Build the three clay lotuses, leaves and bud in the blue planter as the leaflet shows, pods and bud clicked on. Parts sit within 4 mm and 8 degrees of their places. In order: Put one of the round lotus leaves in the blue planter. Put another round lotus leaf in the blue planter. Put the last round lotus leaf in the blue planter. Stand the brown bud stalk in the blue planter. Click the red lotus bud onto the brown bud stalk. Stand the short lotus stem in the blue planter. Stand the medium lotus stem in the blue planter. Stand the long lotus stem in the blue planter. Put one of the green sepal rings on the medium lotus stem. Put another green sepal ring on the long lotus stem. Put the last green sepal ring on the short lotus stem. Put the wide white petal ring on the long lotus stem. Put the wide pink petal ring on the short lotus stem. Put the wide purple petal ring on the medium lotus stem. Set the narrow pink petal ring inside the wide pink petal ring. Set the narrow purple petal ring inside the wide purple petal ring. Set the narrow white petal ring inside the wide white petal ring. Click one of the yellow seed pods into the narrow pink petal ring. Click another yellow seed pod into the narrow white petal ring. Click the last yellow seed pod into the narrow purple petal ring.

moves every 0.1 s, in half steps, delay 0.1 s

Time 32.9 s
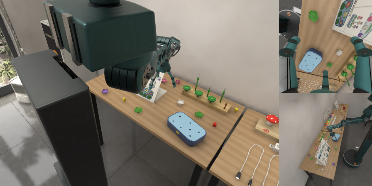C537 R533657483500600500579500562148t500416653i573542653m427542653e523580435

hold
R504500501500502500500
R515502502501510498500
R535504500501526496500
R556504498503542495500e532528482
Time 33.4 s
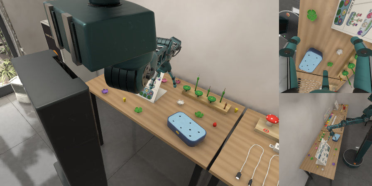C537 R537657483502600501584498554148t500416653i573542653m427542653e525581434

R573506492503554495500e539544469
R583504485503562497500
R583502477502568499500
R577500470502568501500
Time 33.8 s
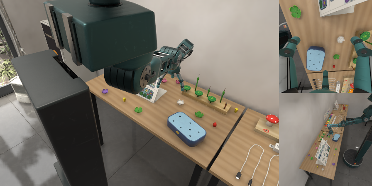C537 R553658480504600500599496512148t500416653i573542653m427542653e534591426

R567496465501562504500
R552496465502552506500
R537496470502542506500
R523498478499528504500
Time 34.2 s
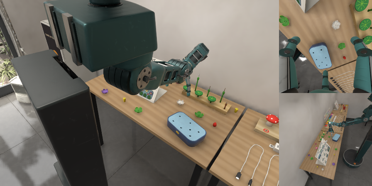C537 R565657473501600500596499472148t500416653i573542653m427542653e540601417

R510498491
R502500499500502500500
hold
R500500500
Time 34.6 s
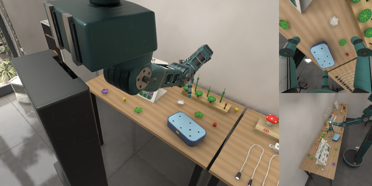C537 R566657472500600500594500467148t500416653i573542653m427542653e540602416

hold
R501496498500502500500t500506500i495497500m505497500
R503492495500504500500t500512500i490494500m510494500
R507492488500510500500t500511500i490494500m510494500
R511496480500518500500t500509500i491495500m509495500
